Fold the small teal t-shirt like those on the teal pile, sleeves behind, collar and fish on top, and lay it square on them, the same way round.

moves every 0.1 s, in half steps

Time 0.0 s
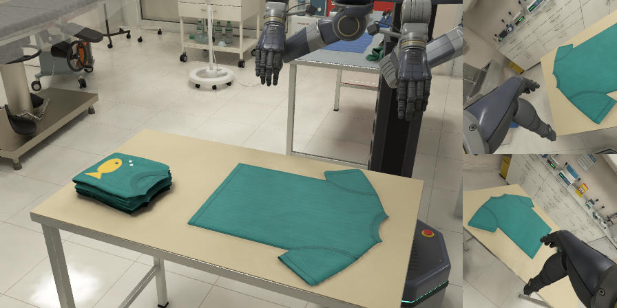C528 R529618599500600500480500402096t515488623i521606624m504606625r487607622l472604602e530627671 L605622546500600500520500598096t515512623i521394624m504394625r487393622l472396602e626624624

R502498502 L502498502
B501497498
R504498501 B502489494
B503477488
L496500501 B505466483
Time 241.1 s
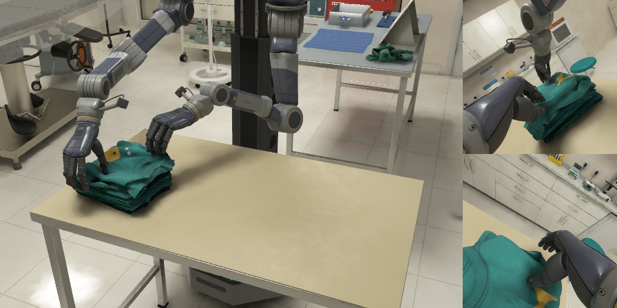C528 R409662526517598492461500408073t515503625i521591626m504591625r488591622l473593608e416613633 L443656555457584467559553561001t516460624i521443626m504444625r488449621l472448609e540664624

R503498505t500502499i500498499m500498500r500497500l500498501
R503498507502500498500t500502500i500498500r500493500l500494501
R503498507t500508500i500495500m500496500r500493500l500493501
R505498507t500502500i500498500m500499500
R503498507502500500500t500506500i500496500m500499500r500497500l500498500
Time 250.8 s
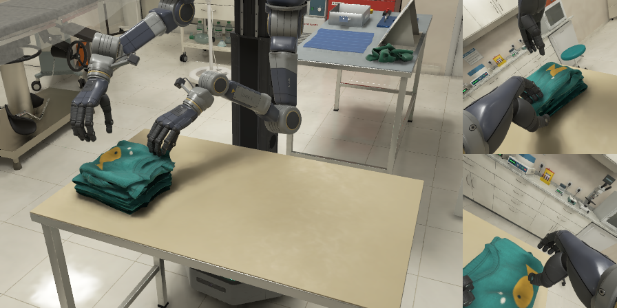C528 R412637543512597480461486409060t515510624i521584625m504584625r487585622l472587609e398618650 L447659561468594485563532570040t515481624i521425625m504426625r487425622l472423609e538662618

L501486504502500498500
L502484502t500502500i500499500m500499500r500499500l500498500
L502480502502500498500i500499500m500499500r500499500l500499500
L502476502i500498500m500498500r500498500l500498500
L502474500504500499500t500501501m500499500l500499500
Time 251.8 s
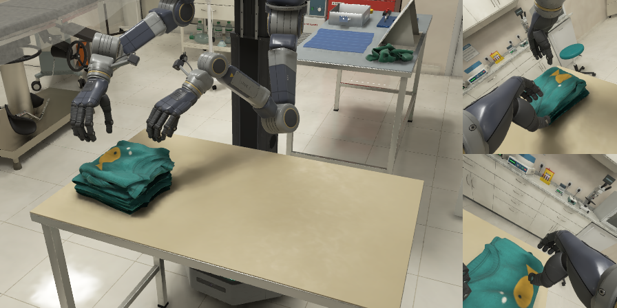C528 R412637543512597480461486409060t515510624i521584625m504584625r487585622l472587609e398618650 L449646560471596492564525573046t514484625i521423625m504423625r487422621l472420609e534656605

L509468490504500499500m500499500r500499500
L509468488505500497500t501501500i500499500m500499500r500499500l500499500
L509470488505500497500r500499500
L509474490504500499500t500501500i500499500m500499500r500499500l500499500
L508476492t500501500
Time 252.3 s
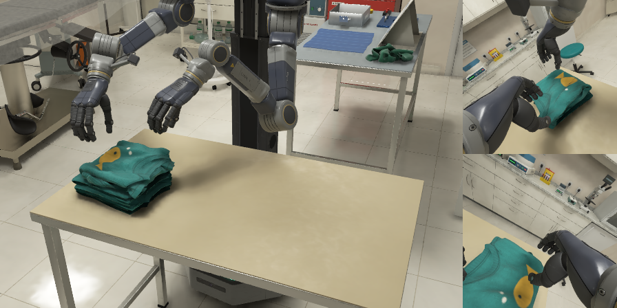C528 R412637543512597480461486409060t515510624i521584625m504584625r487585622l472587609e398618650 L451638557473596497564521574049t515485625i521422625m504421625r487421621l472419609e532650598

L508482494502500498500
L505488497
L502496500500500500500
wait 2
Rt501500500i500501500
Rt516506501i500510499m500505501r500501500
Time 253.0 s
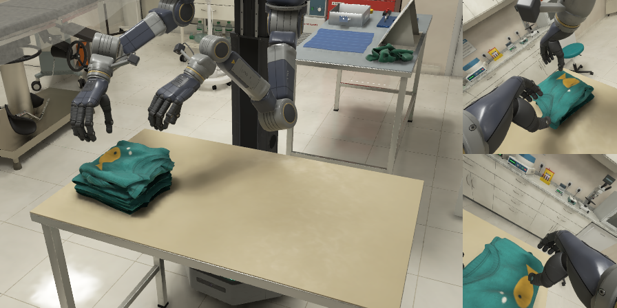C528 R412637543512597480461486409060t515510624i521584625m504584625r487585622l472587609e398618650 L452635556474596497565520574050t515486625i521421625m504421625r487420621l472419609e532649596

Rt543530494i502528494m500518502r500511500l499503499
Rt554554478i504545483m500544495r498529496l496509497
Rt538571460i505546475m500559479r496546486l491524488
Rt503569454i503528482m500548477r496546478l490530480
Ri502511492r498526485
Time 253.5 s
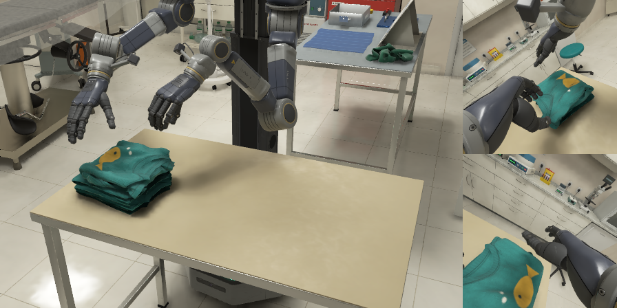C528 R412637543512597480461486409045t574581589i526637603m504644611r484630611l464609599e398618650 L452636556474596497565520574050t515486625i521421625m504421625r487420621l472419609e532649596

Rt488521485i501506494m501509491r499510492
Rt492507497r499506494l498504495
Rt494502501l499503496 Lt500501500i500499500m500499500r500499500l500499500
R505500505497500503500t495502500m500501499 L505496503
R508502508495500505500i500501499 L511496507498500500500t500502500i500498500m500498500r500498500l500498500
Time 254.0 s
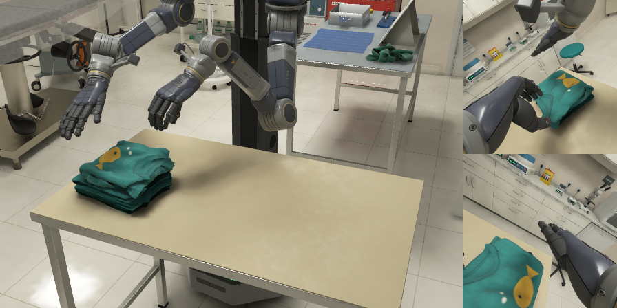C528 R412637543511597480461485409031t557603575i527643597m505653602r482644598l460622586e398619650 L452635556474596497565520574051t515486625i521421625m504420625r487420621l472418609e532649596

R510504510495502505500t501500499 L516494510496500501500
R509506512492504506500t500500499 L518492510496500501500t500503500i500497500m500497500r500497500l501497500
R511510515492504508500 L520492511496500501500
R513512515492502508500 L522492513496498501500t500504500i500496500m500497500r500496500l500497500
R515516516490504508500 L526492514496498499500l500498500
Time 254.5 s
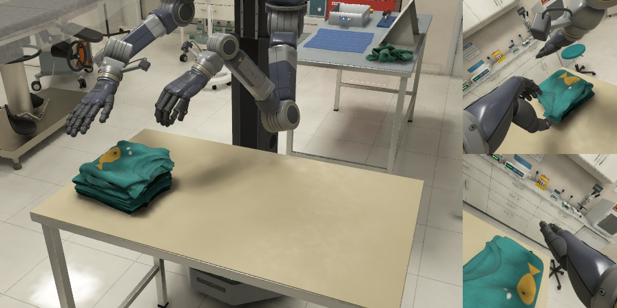C528 R415640546504596473460477411030t556604574i527644597m505654602r482645598l460623585e397624654 L457634558473596493564523573057t515489625i521417625m504417625r487416621l473414609e534651598

R514518518490504510500 L527492514496500499500t500504500i500496500m500497500r500497500l500497500
R515520516489504512500 L529490515494500501500m500497500r500497500l501499500
R513522515487504511500 L529488515494500501500t500504500i500496500m500496500r500496500l501499500
R513526515487504511500 L529490517496500501500m500496500l500497499
R513528513487504511500 L531490517496500501500t500504500i500496500m500496500r500496500l499496499
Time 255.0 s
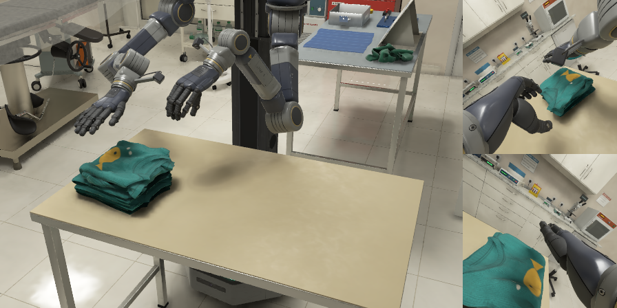C528 R417645549494593463460464416030t555604574i527644597m505654602r482645598l460623585e399633659 L464631561472596489564527572067t515494625i521412625m504412625r487412621l473411609e538653601

R512530511487504511500e510528519 L531490515494500499500t500504500m500497500l499496499
R510530510490506510500 L531490515494500499500t500504500i500496500m500496500r500496500l500496499
R508532510490506510500 L529488517494500501500t500504500l500497499
R506532508487504511500 L529490517494500501500t500504500i500496500m500496500r500496500l500496498
R505532507487504511500 L529490515496498501500
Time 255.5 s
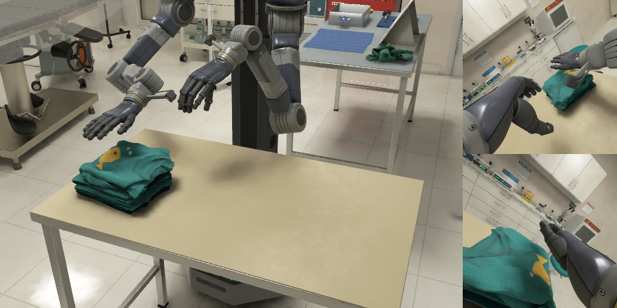C528 R420654551482586452461449424030t556604574i527644597m505654602r482645598l460623585e403642665 L473629566472595483563531571079t515500625i521407625m504407625r487406621l472405607e541656604

R503532505490504510500 L527490514496500501500t500503500i500496500m500496500r500496500l500497499
R503532503 L526492514496500499500
R502530502 L524492514496500499500t500503500i499497500m500497500r500497500l499495498
R500528502 L520492511496500501500
R500526502e503504503 L518492510496500501500t500502500i500498500m501498500r500498500
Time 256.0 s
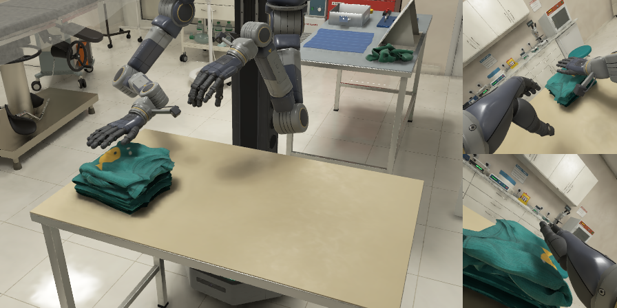C528 R420663552477583448462444427030t556604574i527644597m505654602r482645598l460623585e407647668 L480626569472594479563535570088t515505625i521402625m503402625r487402622l472402605e543657607

R502522502e502502502 L516494510i500499500
R500518502e503504503 L513496507498500500500
R502510502e502502500 L507498504
hold
hold
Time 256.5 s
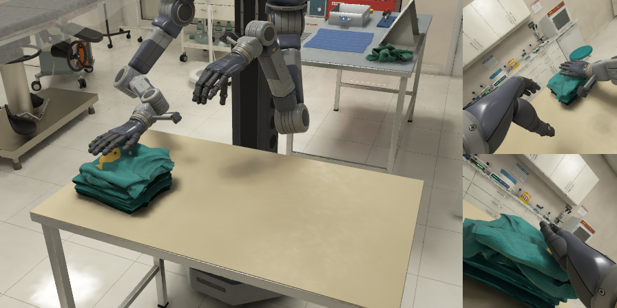C528 R420667552477583448462444427030t556604574i527644597m505654602r482645598l460623585e408648669 L483626570471593478563536569090t514506625i521401625m504401625r487400622l472401605e544658608

hold
hold
R500498500
hold
R500498500
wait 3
R500502502
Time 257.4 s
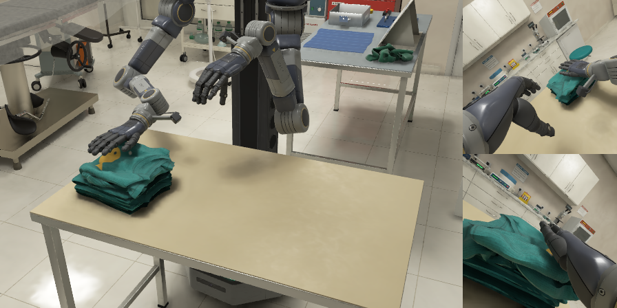C528 R420667551477583448462444427030t556604574i527644597m505654602r482645598l460623585e408647669 L482626570472593478563536569090t514506625i521401625m504401625r487400622l472401605e544658608

R500506502
R500510502
R502510502
R502510502
R502510502
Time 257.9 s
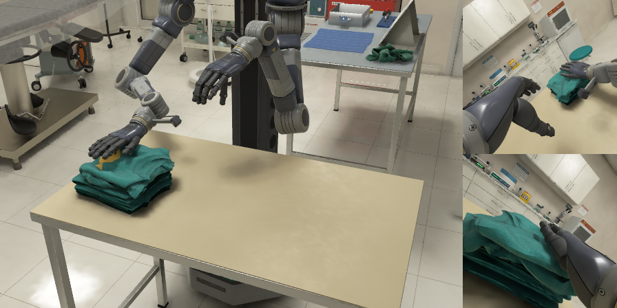C528 R420670551477583449462444427030t556604574i527644597m505654602r482645598l460623585e408648669 L482626570472593478563536569090t514506625i521401625m504401625r487400622l472401605e544658608

R500510502
R500510500
R500510502
R502510502
R502510502
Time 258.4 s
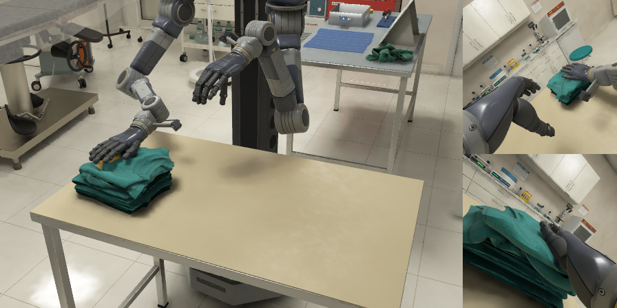C528 R420673551477583448462444427030t556604574i527644597m505654602r482645598l460623585e409649670 L482626570472593478563536569090t514506625i521401625m504401625r487400622l472401605e544658608

R502510502
R500510502
R500510502
R500508502
R500508502
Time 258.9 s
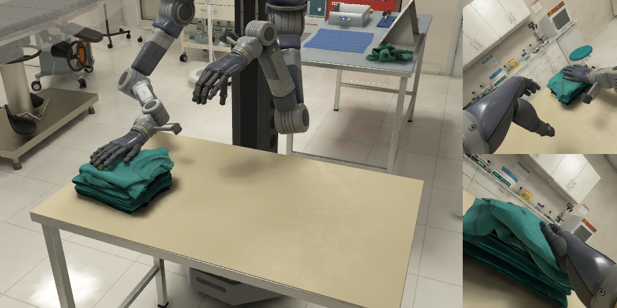C528 R420676551477583448462444427030t556604574i527644597m505654602r482645598l460623585e410650670 L482626570472593478563536569090t514506625i521401625m504401625r487400622l472401605e544658608

R500508500
Rt500500501
hold
hold
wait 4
R500496502t499501499
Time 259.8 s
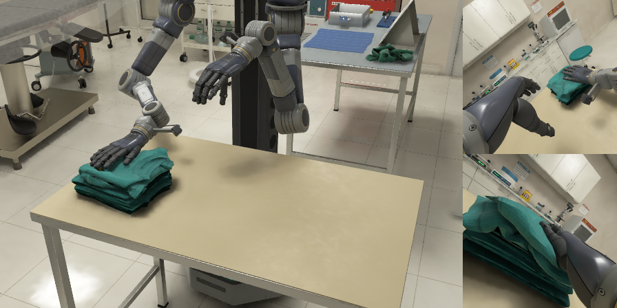C528 R420677551477583448462444427030t556604575i527644597m505654602r482645598l460623585e411650670 L482626570471593478563536569090t514506625i521401625m504401625r487400622l472401605e544658608

R500492502
R500488502
R500486502
R500484502t501500500
R502482502e491492496
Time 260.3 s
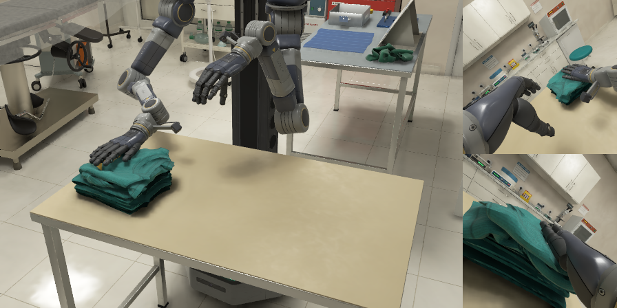C528 R420674551477583448462444427030t555604574i527644597m505654602r482645598l460623585e410650670 L482626570472593478563536569090t514506625i521401625m504401625r487400622l472401605e544658608

R502478502
R500476502t501499501
R500476502
R502474502t500500501
R501468506500498500500
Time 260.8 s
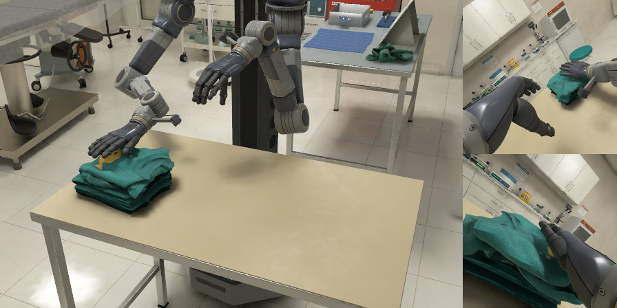C528 R420668551477583449462444427031t557603575i527644597m505654602r482645598l460623585e408648669 L482626570472593478563536569090t514506625i521401625m504401625r487400622l472401605e544658608

R500464510502496498500t500500499
R496462516502496498500t498501500
R498462520503496497500t499500500e478484507
R497460524503496497500 Le505498497
R496458526504494499500
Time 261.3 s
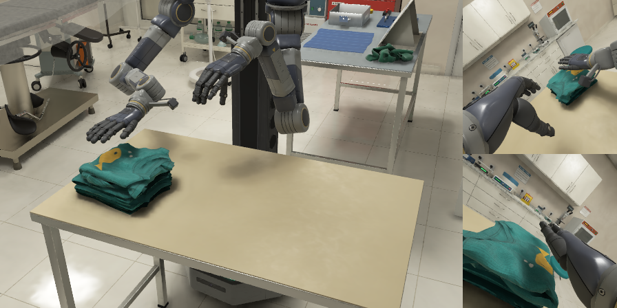C528 R419658556481584450463446424030t555604575i527644597m505654602r482645598l460623585e403645671 L482626570472593478563536569090t514506625i521401625m504401625r487400622l472401605e544657608

R495460530507492497500
R494460534507492495500
R494460538507492495500
R493460541507492495500
R492460545507492495500e470476526
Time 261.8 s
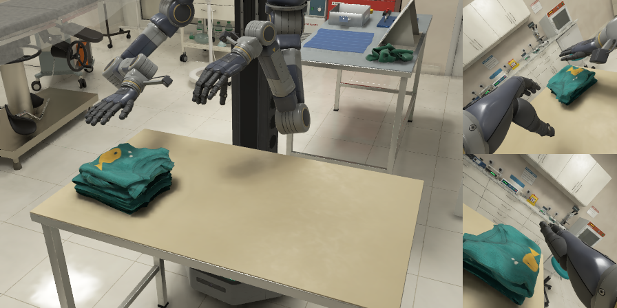C528 R418647565488588454468452418030t555604575i527644597m505654602r482645598l460623585e397641676 L482626570471593478563536569090t514506625i521401625m504401625r487400622l472401605e544657608

R491462549507492495500
R489464551507492495500
R491466549507492495500
R491466549507494497500
R491470547505494497500
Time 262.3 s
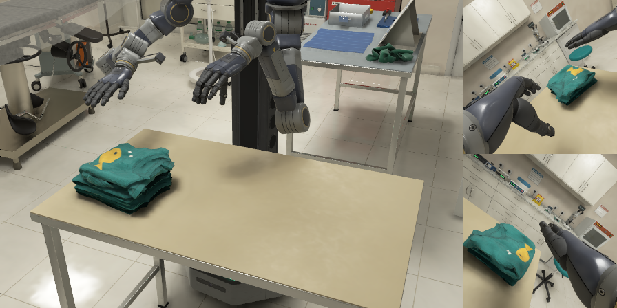C528 R415638579494591459472459413030t555604575i527644597m505654602r482645598l460623585e390636685 L482626570471593478563536569090t514506625i521401625m504401625r487400622l472401605e545657608

R492472543505494497500 L502498502
R493476541505494497500e482480527
R494480536
R496484528502498498500
R498490516502498498500
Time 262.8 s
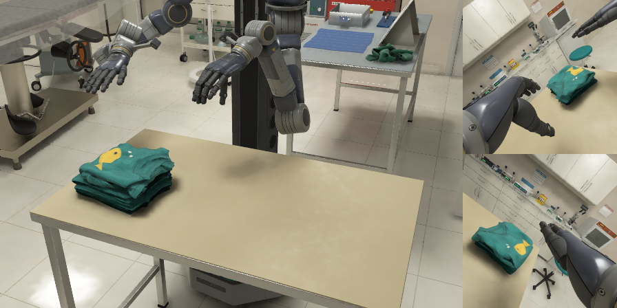C528 R413632589498592462475462411030t555604575i527644597m505654602r482645598l460623585e386632692 L482625570472593478563536569090t514506625i521401625m504401625r487400622l472401605e544657607

hold
hold
R500498500
R502498500
R507504489
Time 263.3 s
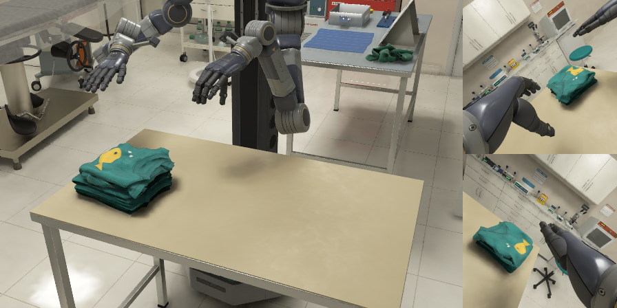C528 R413632589498592462475463410030t555604575i527644597m505654602r482645598l460623585e386632692 L482625570472593478563536569090t514506625i521401625m504401625r487400622l472401605e544657607

R514512474498502502500
R518518465497504503500
R521522460495506503500
R525524454495506503500
R525526452495506503500e516508458
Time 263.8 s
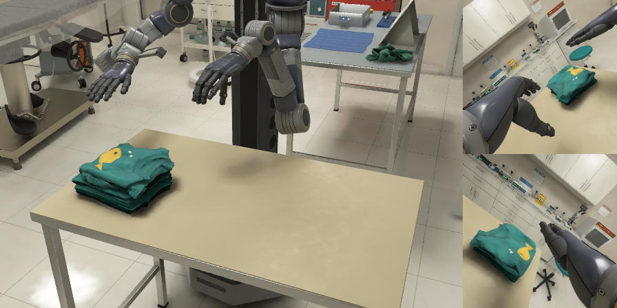C528 R418637579495591460473460413030t555604575i527644597m505654602r482645598l460623585e389635683 L482626570472593478563536569090t514506625i521401625m504401625r487400622l472401605e544657607

R524528450493506503500
R526530448493506503500
R526532448493506505500
R526532448493508505500
R524534450493508505500
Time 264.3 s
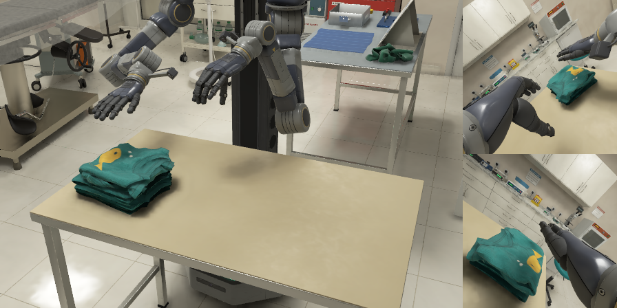C528 R424646564489589455469454417030t555604575i527644597m505654602r482645598l460623585e397639672 L482626570472593478563536569090t514506625i521401625m504401625r487400622l472401605e544657608

R521534453493508505500e528510465
R518536459491508504500e527510469
R516538465491508504500e529512474
R515538471493508505500
R510538474495506503500
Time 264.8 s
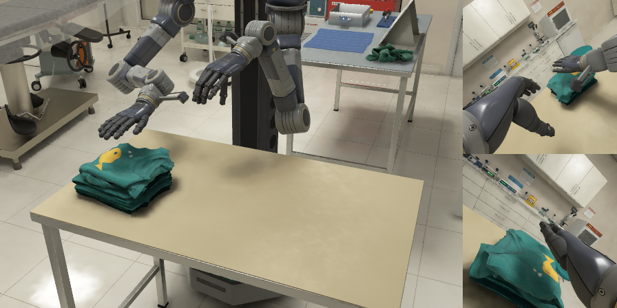C528 R428655553483585451465448422030t555604575i527644597m505654602r482645598l460623585e404642664 L482626570472593478563536569090t514506625i521401625m504401625r487400622l472401605e544657607

R507538477495506503500
R507540479
R506538483496504501500
R503534488495504503500
R503530495
